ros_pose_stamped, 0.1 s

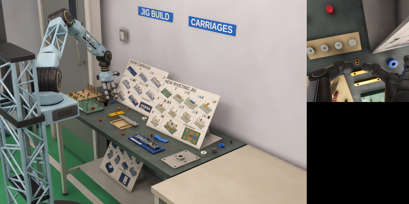R 694 423 22, 1 -6 -100, -31 -95 5, 19, tips 0 -22 157, 30 124 157, 0 20 160, -30 125 157. Base. Camera -753 -1840 1011, 59 72 -36, 77 -64 0
pose: {position: {x: 0.6943, y: 0.4232, z: 0.0218}, orientation: {x: 0.987, y: -0.156, z: 0.011, w: 0.029}}
gripper: {position: 0.0187}
thumb: {thumb_x: 0.0000, thumb_y: -0.0224, thumb_z: 0.1575}
index: {index_x: 0.0303, index_y: 0.1242, index_z: 0.1569}
middle: {middle_x: 0.0000, middle_y: 0.0196, middle_z: 0.1601}
ring: {ring_x: -0.0303, ring_y: 0.1249, ring_z: 0.1568}
base: {forward: 0.0000, left: 0.0000, turn_left: 0.000}

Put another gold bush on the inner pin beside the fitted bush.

pose: {position: {x: 0.6959, y: 0.4236, z: 0.0085}, orientation: {x: 0.986, y: -0.162, z: 0.018, w: 0.030}}
gripper: {position: 0.0188}
thumb: {thumb_x: 0.0000, thumb_y: -0.0222, thumb_z: 0.1575}
index: {index_x: 0.0303, index_y: 0.1241, index_z: 0.1569}
middle: {middle_x: 0.0000, middle_y: 0.0197, middle_z: 0.1600}
ring: {ring_x: -0.0303, ring_y: 0.1242, ring_z: 0.1567}
base: {forward: 0.0002, left: 0.0000, turn_left: 0.000}
